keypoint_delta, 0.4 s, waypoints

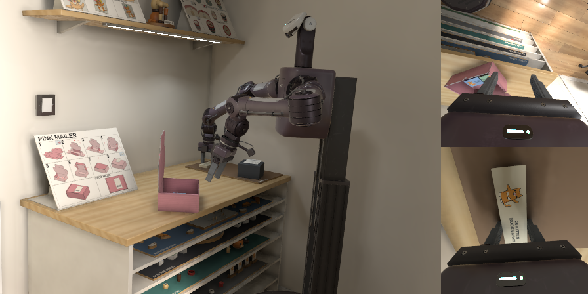R -38 544 2453, 1 100 0, 86 -1 -51, 51. L 1 389 1553, -34 94 7, -38 -6 -92, 70. Base. Camera 569, 1 18 98, 100 -7 0

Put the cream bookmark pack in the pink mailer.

R516419482470481539460509546 L500500500501500500501500500 B500500500
